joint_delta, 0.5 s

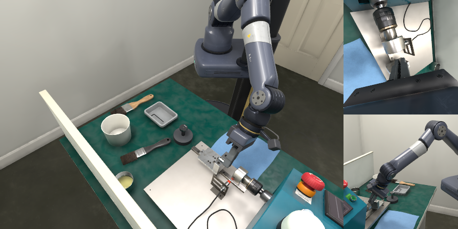R joints -94 65 53 -32 46 -22, 97 680 111, 35 35 -87, 61 61 50, 4. Torso joints 505. Camera 259 1023 681, 3 -69 -72, -100 -4 0

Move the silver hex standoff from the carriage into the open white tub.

R542435545538501517496
